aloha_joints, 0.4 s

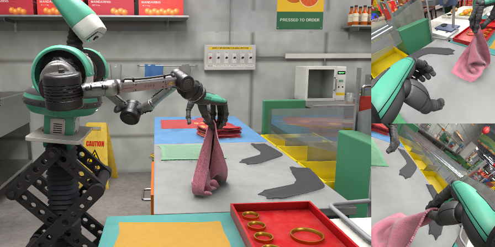R joints 62 80 -54 108 103 -41 -20, 531 -278 1019, 22 20 -95, 75 59 30, 0, tips 15 39 125, 22 49 125, 7 51 126, -12 47 122, -28 49 110. L joints 43 25 -32 107 58 -71 24, 504 -10 991, -14 -49 -86, -87 48 -13, 54, tips 15 -12 124, 21 -82 125, 4 -82 125, -12 -82 122, -27 -85 109. Torso joints 262. Base. Camera 349 -1511 1240, 7 98 -17, 100 -7 0
[0.752, 0.433, -0.557, 1.871, 1.017, -1.242, 0.424, 0.56, 0.015, -0.012, 0.124, 0.021, -0.082, 0.125, 0.004, -0.082, 0.125, -0.012, -0.082, 0.122, -0.027, -0.085, 0.109, 1.080, 1.401, -0.945, 1.880, 1.793, -0.718, -0.348, 0.00, 0.015, 0.039, 0.125, 0.022, 0.049, 0.125, 0.007, 0.051, 0.126, -0.012, 0.047, 0.122, -0.028, 0.049, 0.110, 0.262, 0.000, 0.000, 0.000]

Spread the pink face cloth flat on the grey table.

[0.585, 0.361, -0.472, 1.829, 1.005, -1.042, 0.571, 0.57, 0.015, -0.012, 0.124, 0.021, -0.082, 0.126, 0.004, -0.082, 0.125, -0.012, -0.083, 0.122, -0.027, -0.085, 0.109, 1.307, 1.263, -0.995, 1.897, 1.340, -0.947, 0.272, 0.00, 0.020, 0.080, 0.102, 0.018, 0.026, 0.113, 0.005, 0.038, 0.119, -0.012, 0.047, 0.122, -0.028, 0.050, 0.110, 0.262, 0.000, 0.000, 0.000]
